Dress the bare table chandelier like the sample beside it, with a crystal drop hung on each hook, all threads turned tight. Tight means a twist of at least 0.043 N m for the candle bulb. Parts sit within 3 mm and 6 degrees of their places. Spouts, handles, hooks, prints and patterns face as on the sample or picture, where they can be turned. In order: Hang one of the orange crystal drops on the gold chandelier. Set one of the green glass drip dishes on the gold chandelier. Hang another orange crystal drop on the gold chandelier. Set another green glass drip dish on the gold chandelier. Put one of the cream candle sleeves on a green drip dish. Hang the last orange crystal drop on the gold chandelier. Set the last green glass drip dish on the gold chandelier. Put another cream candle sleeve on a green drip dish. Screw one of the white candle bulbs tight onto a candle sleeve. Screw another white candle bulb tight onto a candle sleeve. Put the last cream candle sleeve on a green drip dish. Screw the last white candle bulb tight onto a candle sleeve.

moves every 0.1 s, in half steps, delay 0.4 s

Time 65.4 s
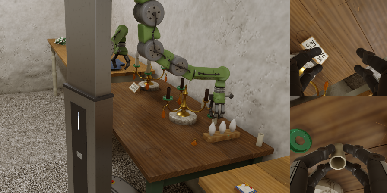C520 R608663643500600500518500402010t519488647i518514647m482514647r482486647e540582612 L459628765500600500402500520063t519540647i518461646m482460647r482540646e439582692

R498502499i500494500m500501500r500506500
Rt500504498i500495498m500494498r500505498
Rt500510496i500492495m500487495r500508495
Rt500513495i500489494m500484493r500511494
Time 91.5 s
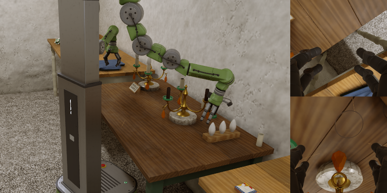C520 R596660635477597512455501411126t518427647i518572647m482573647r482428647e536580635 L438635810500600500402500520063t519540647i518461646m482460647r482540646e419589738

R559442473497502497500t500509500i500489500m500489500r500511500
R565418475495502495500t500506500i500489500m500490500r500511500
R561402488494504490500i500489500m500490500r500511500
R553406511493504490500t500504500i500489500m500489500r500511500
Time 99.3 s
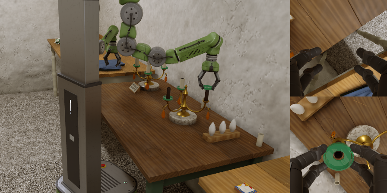C520 R590617638500600500401500513039t519473647i518528646m482528646r482471646e517579639 L438635810500600500402500520063t519540647i518461646m482460647r482540646e419589738

R498558499
R499540498
R499522498
hold
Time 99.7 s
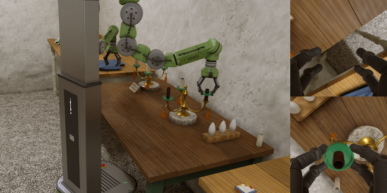C520 R590628638500600500401500513039t519473647i518528646m482528646r482471646e515584639 L438635811500600500402500520063t519540647i518461646m482460647r482540646e419589738

hold
hold
R500502500500502500500t499510497i501487497m501487497r501512497
Rt500503499i500495499m500495499r500504499
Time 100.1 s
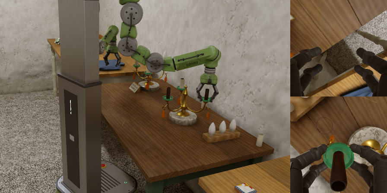C520 R590634638500600500401500513039t519473647i518528646m482528646r482471646e515587639 L438635811500600500402500520063t519540647i518461646m482460647r482540646e419589738

Rt500499500i500501500m500501500r500499500
R498496499t500499500i500501500m500501500r500499500
R498472499t500499500i500502500m500502500r500499500
R499444502t500498500i500502500m500502500r500498500
R502422515500504500500t500494500i500506500m500505500r500494500
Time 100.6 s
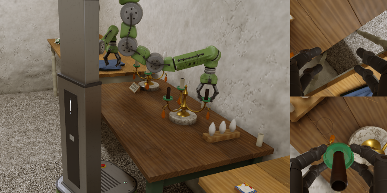C520 R590634638500600500401500514040t519472647i518529646m482529646r482470646e515587639 L438635811500600500402500520063t519540647i518461646m482460647r482540646e419589738

R506420537500508500500t500489500i500510500m500511500r500490500
R513464574500516500500i500508500m500508500r500492500e522472525
R519518605499524502500t500495500e523500536
R521548618501530502500
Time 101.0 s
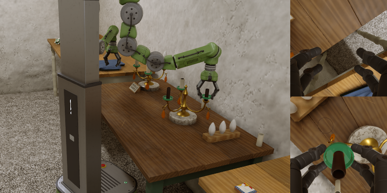C520 R590626639500600500401500514045t519470647i518531647m482532646r482469646e516582640 L438635810500600500402500520063t519540647i518461646m482460647r482540646e419589738

R523554619502534501500
R522556616501536498500
R520558614501536498500
R521562612502534499500
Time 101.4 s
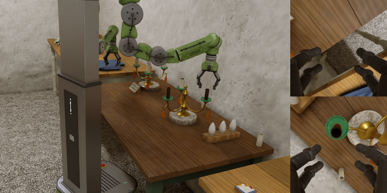C520 R593622656500600499404500528063t519460647i518539647m482540647r482460646e521581647 L438635810500600500402500520063t519540647i518461646m482460647r482540646e419590738

R519564611503534497500
R518568600503530497500
R516568583503522497500
R508560552502514499500
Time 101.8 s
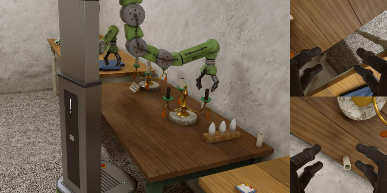C520 R598634681499600499415500552063t519460647i518540647m482540646r482460646e529584658 L438635811500600500402500520063t519540647i518461646m482460647r482540646e419590738

R502546521
R501526504503502497500
hold
hold
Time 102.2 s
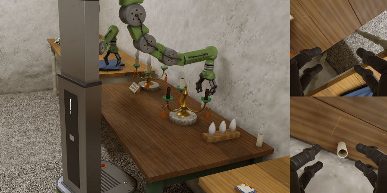C520 R602648702499600499426500567063t519460647i518540647m482540646r482460646e535582668 L438635811500600500402500520063t519540647i518461646m482460647r482540646e419590738

hold
R499522498t500503500i500497500m500497500r500503500
R499542498t500505500i500495500m500495500r500505500
R499546498t500505500
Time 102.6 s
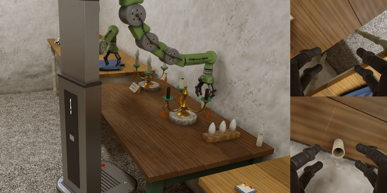C520 R602653703500600500427500569063t519460647i518540647m482540646r482460646e534583668 L438635810500600500402500520063t519540647i518461646m482460647r482540646e419590738

R501536498t500505500i500495500m500495500r500505500
R498520499t500505500i500495500m500495500r500505500
R500504500t500505500i500495500m500495500r500505500
Rt500506500i500495500m500495500r500505500
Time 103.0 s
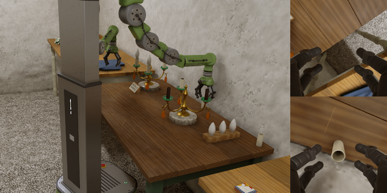C520 R602659703500600500427500569057t519464647i518537647m482537647r482463646e535583668 L438635811500600500402500520063t519540647i518461646m482460647r482540646e419590738

Rt500506500i500495500m500495500r500505500
Rt500506500i500495500m500495500r500505500
Rt500506500i500495500m500495500r500505500
Rt500506500i500495500m500495500r500505500
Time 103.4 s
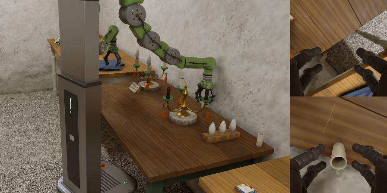C520 R603663703500600500427500569046t519469647i518531647m482532647r482468646e536582668 L438635811500600500402500520063t519540647i518461646m482460647r482540646e419590738

Rt500506500i500495500m500495500r500504500
Rt500506500i500495500m500495500r500504500
Rt500506500i500495500m500495500r500504500
Rt500506500i500495500m500495500r500504500
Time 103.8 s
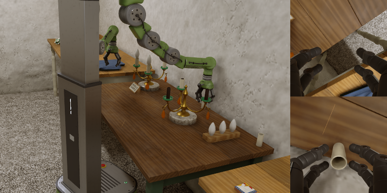C520 R603663703500600500427500569033t519477647i518526647m482526647r482474646e536582668 L438635811500600500402500520063t519540647i518461646m482460647r482540646e419590738

Rt500506500i500495500m500495500r500504500
Rt500506500i500495500m500495500r500504500
Rt500506500i500495500m500495500r500504500
Rt500506500i500495500m500495500r500504500
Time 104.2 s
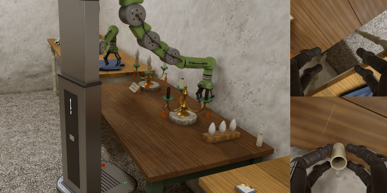C520 R603663703500600500427500569019t519485647i518520647m482520647r482479646e536582668 L438635811500600500402500520063t519540647i518461646m482460647r482540646e419590738

Rt500505500i500495500m500495500r500504500
Ri500495500m500495500r500504500
Ri500495500m500495500r500504500
Ri500497499m500494499r500504500
